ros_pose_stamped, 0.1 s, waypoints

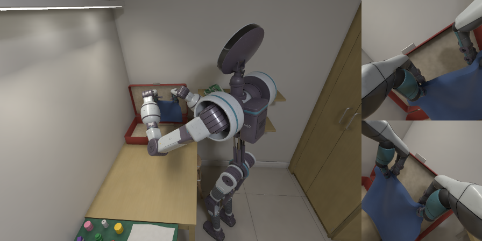R 689 -121 340, 37 -21 -91, 85 -32 42, 3, tips 22 40 154, 30 63 155, 5 64 155. L 816 -2 339, 30 -30 -91, -68 59 -42, 3, tips 20 -41 153, 32 -64 155, 6 -64 155. Base. Camera -393 777 1056, 62 -55 -56, -69 -72 -6
right_pose: {position: {x: 0.6891, y: -0.1210, z: 0.3402}, orientation: {x: 0.806, y: 0.551, z: 0.093, w: 0.196}}
right_gripper: {position: 0.0033}
right_thumb: {thumb_x: 0.0219, thumb_y: 0.0400, thumb_z: 0.1537}
right_index: {index_x: 0.0303, index_y: 0.0629, index_z: 0.1551}
right_middle: {middle_x: 0.0049, middle_y: 0.0645, middle_z: 0.1550}
left_pose: {position: {x: 0.8162, y: -0.0016, z: 0.3389}, orientation: {x: -0.403, y: 0.889, z: -0.203, w: 0.078}}
left_gripper: {position: 0.0030}
left_thumb: {thumb_x: 0.0203, thumb_y: -0.0405, thumb_z: 0.1532}
left_index: {index_x: 0.0317, index_y: -0.0635, index_z: 0.1552}
left_middle: {middle_x: 0.0059, middle_y: -0.0644, middle_z: 0.1550}
base: {forward: 0.0000, left: 0.0000, turn_left: 0.000}

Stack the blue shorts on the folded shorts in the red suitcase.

right_pose: {position: {x: 0.7112, y: -0.1558, z: 0.3202}, orientation: {x: 0.797, y: 0.552, z: 0.100, w: 0.223}}
right_gripper: {position: 0.0000}
right_thumb: {thumb_x: 0.0247, thumb_y: 0.0699, thumb_z: 0.1421}
right_index: {index_x: 0.0284, index_y: 0.0425, index_z: 0.1455}
right_middle: {middle_x: 0.0063, middle_y: 0.0538, middle_z: 0.1494}
left_pose: {position: {x: 0.8383, y: -0.0364, z: 0.3189}, orientation: {x: -0.399, y: 0.883, z: -0.231, w: 0.089}}
left_gripper: {position: 0.0000}
left_thumb: {thumb_x: 0.0241, thumb_y: -0.0693, thumb_z: 0.1426}
left_index: {index_x: 0.0289, index_y: -0.0444, index_z: 0.1470}
left_middle: {middle_x: 0.0067, middle_y: -0.0535, middle_z: 0.1494}
base: {forward: -0.0001, left: 0.0001, turn_left: 0.000}
